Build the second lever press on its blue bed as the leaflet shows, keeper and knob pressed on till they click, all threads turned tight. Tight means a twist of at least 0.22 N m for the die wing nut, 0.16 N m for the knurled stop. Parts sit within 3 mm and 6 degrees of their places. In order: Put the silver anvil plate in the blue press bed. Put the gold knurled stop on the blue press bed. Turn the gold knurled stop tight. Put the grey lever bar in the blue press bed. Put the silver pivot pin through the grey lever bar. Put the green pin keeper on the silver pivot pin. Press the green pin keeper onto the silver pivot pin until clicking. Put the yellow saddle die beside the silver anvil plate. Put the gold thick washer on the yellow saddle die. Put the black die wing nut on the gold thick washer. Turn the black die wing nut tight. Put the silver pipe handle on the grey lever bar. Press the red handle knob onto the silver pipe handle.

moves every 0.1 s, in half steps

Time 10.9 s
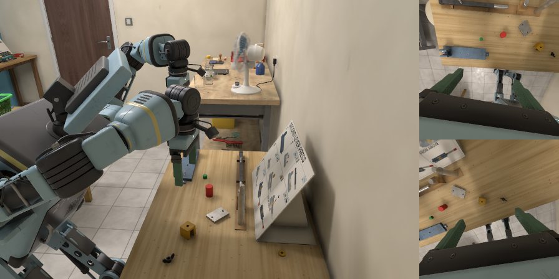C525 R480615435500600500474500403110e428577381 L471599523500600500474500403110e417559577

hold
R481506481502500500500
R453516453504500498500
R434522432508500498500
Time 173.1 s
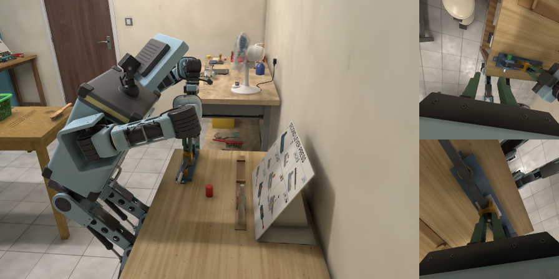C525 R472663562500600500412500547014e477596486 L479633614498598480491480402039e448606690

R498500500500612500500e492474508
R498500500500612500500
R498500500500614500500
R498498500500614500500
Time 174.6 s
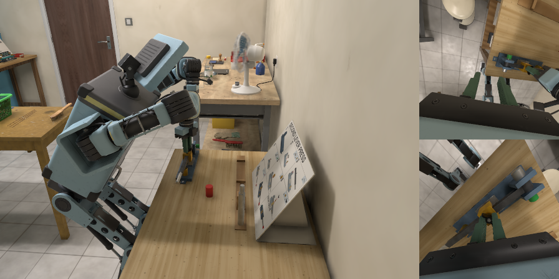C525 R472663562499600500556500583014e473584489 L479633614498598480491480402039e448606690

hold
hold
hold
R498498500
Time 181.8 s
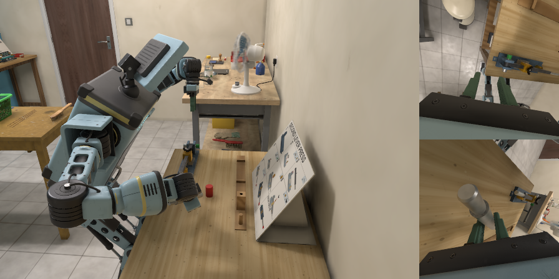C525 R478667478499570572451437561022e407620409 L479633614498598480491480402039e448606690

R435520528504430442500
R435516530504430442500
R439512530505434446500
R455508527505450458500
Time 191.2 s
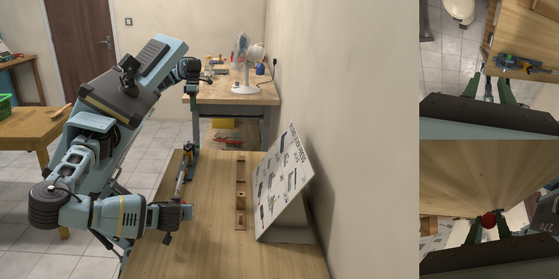C525 R472670469507551586400502507029e395620408 L479633614498598480491480402039e448606690

R446498509537510545500
R465496519525506533500
R483496526512502518500
R495498526504500506500
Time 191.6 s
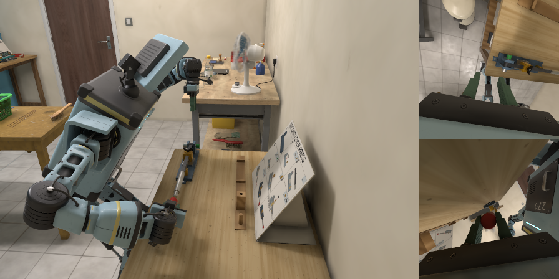C525 R464670473501534594404474510029e393620408 L479633614498598480491480402039e448606690

R500500516
hold
hold
R502502506502498500500
R504502510504498500500
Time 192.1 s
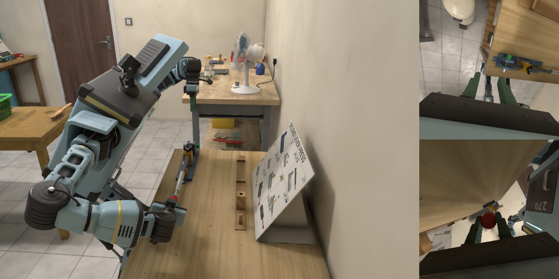C525 R464670475500533594404474509029e394621408 L479633614498598480491480402039e448606690

R504502512506498500500
R502502510
R502500510502500500500
R502500510
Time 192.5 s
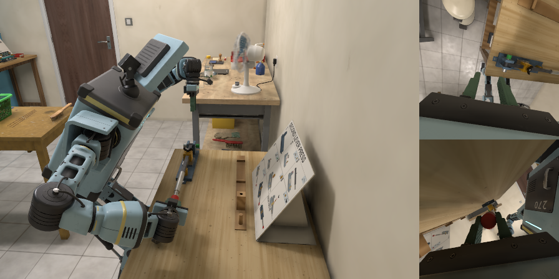C525 R465670477500530595404474508029e396622408 L479633614498598480491480402039e448606690

R500500508
R500500508
R502498514
R503498524
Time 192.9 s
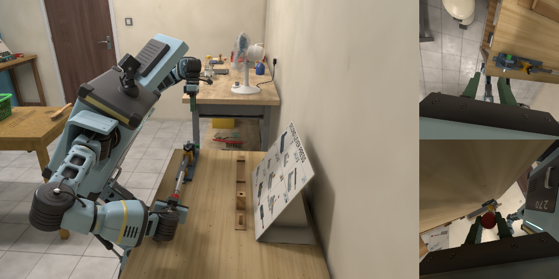C525 R465670480500530595404474508029e397622408 L479633614498598480491480402039e448606690

R503500528
R503500526
R503500520
R502500516
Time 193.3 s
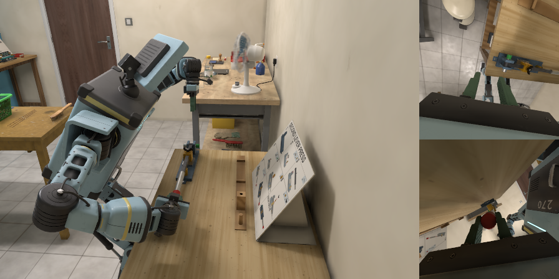C525 R465670485500530595404474508029e399622408 L479633614498598480491480402039e448606690

R502500514
R502500516
R503500520
R503500522
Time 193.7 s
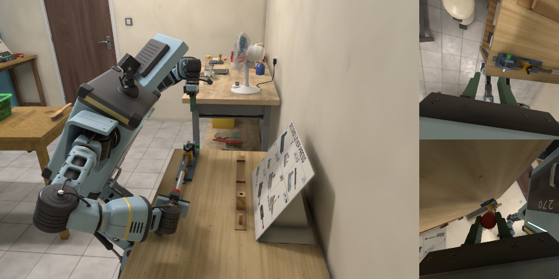C525 R466670486500530595404474508029e399623408 L479633614498598481491481402039e449606690

R503500524
hold
hold
R498500518
R498500514
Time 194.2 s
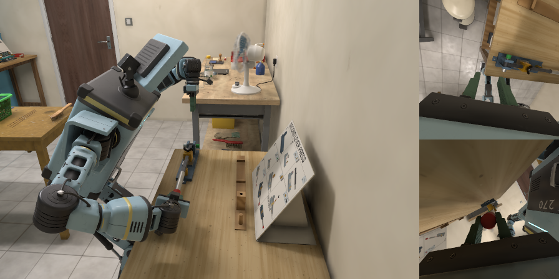C525 R466670486500531595404474508029e399623408 L478633613498598481491481402039e448606690

R496500510
R496500506
R496500502
R494500498
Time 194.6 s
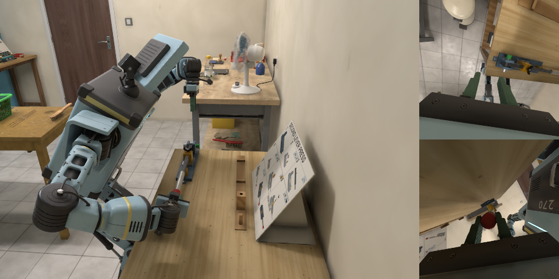C525 R466670486500531595404474509029e398622408 L479633614498598480491480402039e448606690

hold
R496500498
hold
hold
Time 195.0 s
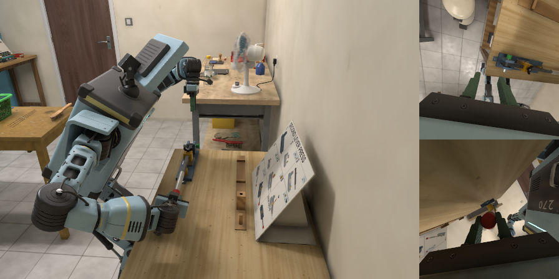C525 R465670486501531595404474509029e398622408 L479633614498598480491480402039e448606690

R498500498502498500518
hold
R498500498500498500500
hold
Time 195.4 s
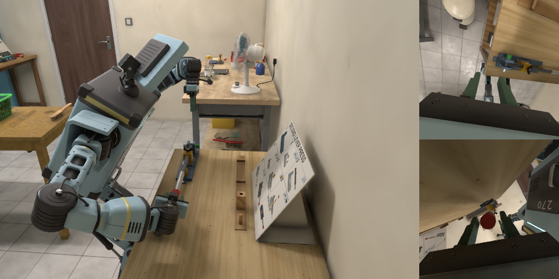C525 R465670485500530595404474508047e398622408 L479633614498598480491480402039e448606690

R502494484
R501486454
R500468434
R500446436
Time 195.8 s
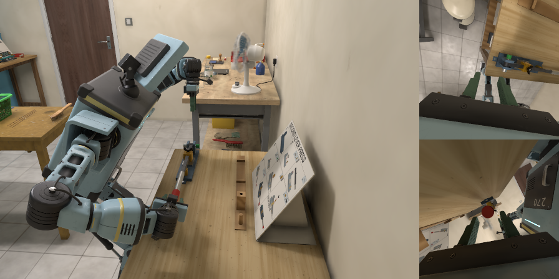C525 R465665475500530595404474508047e395621408 L479633614498598480491480402039e448606690

R500426444
R501412448
R501406446
R500408444
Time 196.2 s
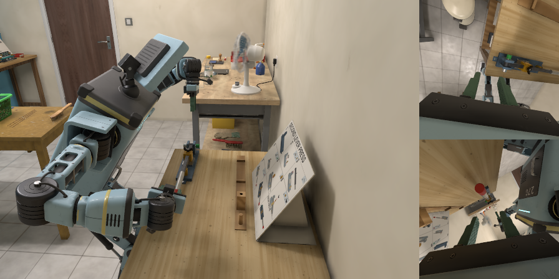C525 R465648465500531595404474508047e389617409 L479633614498598480491480402039e448606690

R499430456
R499464478502500500500
hold
hold
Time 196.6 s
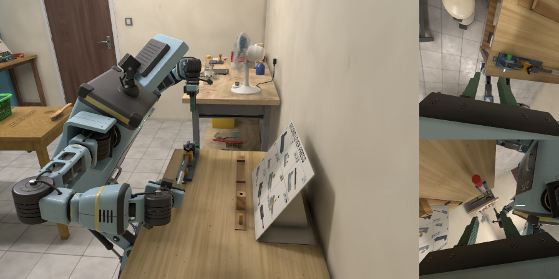C525 R465639459500530595404474508047e387617409 L479633614498598480491480402039e448606690

hold
hold
hold
hold
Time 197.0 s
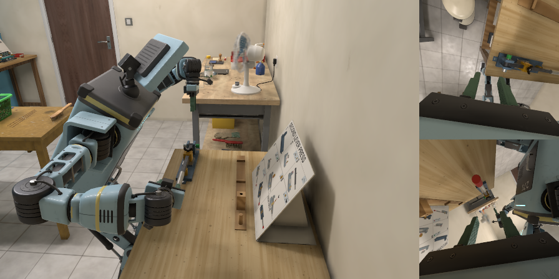C525 R465639459500530595404474508047e388617409 L479633614498598480491480402039e448606690

hold
hold
hold
hold
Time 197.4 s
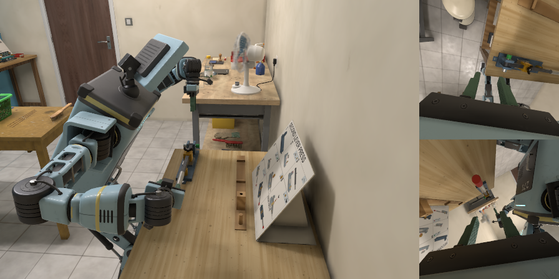C525 R465639459500530595404474508047e388617409 L479633614498598480491480402039e448606690

done
